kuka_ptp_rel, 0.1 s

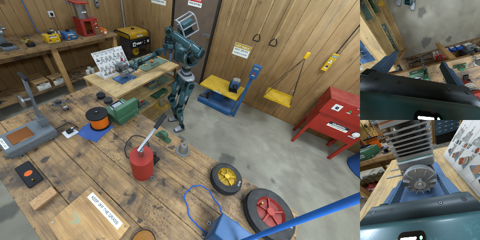R joints 37 44 -52 70 -32 12 -94, 654 -261 939, 84 48 -26, 50 -87 0, 84. L joints 151 56 -118 87 -59 115 -150, 391 357 1351, 0 0 -100, 0 100 0, 110. Torso joints 487. Base. Camera 906 1593 1887, -37 -62 -69, -90 41 12

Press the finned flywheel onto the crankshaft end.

R: PTP_REL {A1 0.07, A2 -0.07, A3 -0.05, A4 -0.12, A5 -0.02, A6 0.03, A7 0.02}
R: GRIP(98.3)
L: PTP_REL {A1 -0.08, A2 -0.06, A3 -0.02, A4 -0.12, A5 -0.03, A6 -0.03, A7 -0.09}
SET_base({forward -0.3, left -0.1, turn_left -0.04})
